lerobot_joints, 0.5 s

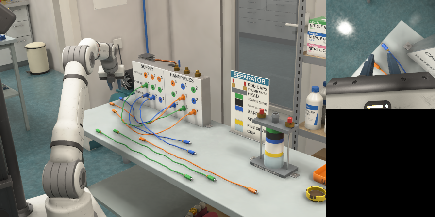R joints -56 37 69 3 44 -5, 470 625 82, 25 43 -87, 86 -50 0, 30. Torso joints 337. Base. Camera -160 -1192 722, 40 84 -37, 89 -45 -6
{"j1.pos": -56.2, "j2.pos": 37.1, "j3.pos": 69.1, "j4.pos": 2.6, "j5.pos": 44.4, "j6.pos": -5.0, "grip.pos": 28, "t1.pos": 337.0, "forward.pos": 0.0, "left.pos": 0.0, "turn_left.pos": 0.0}

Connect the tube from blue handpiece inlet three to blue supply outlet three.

{"j1.pos": -54.0, "j2.pos": 42.7, "j3.pos": 64.4, "j4.pos": 9.2, "j5.pos": 44.2, "j6.pos": -17.4, "grip.pos": 28, "t1.pos": 337.0, "forward.pos": 0.2, "left.pos": 0.0, "turn_left.pos": 0.0}
